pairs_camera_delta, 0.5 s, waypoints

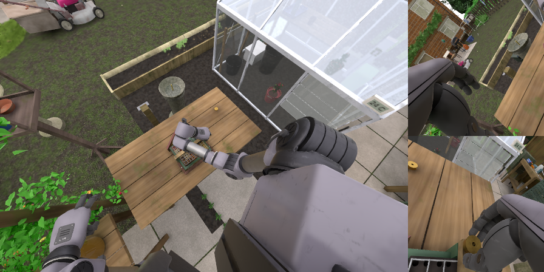R -7 0 898, 0 36 93, 97 -23 9, 27, tips 14 24 124, 22 66 126, 5 65 126, -12 42 56, -28 40 51. L -377 259 470, -29 17 94, 18 98 -12, 72, tips 15 -4 124, 24 -90 126, 5 -90 125, -11 -40 66, -27 -38 59. Base. Head -60 69. Camera 954, 0 -36 -93

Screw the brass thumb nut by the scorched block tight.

R: position x=-1 y=+0 z=+0 grip=+10 thumb thumb_x=+1 thumb_y=-4 thumb_z=+0 index index_x=+0 index_y=+6 index_z=+0 middle middle_x=+0 middle_y=+7 middle_z=+0 ring ring_x=+0 ring_y=-2 ring_z=+7 little little_x=+0 little_y=-2 little_z=+6 | L: position x=+0 y=+0 z=+0 grip=-1 thumb thumb_x=+0 thumb_y=+0 thumb_z=+0 index index_x=+0 index_y=+0 index_z=+0 middle middle_x=+0 middle_y=+0 middle_z=+0 ring ring_x=+0 ring_y=+0 ring_z=+0 little little_x=+0 little_y=+0 little_z=+0 | base forward=+0 left=+0 turn_left=+0.0
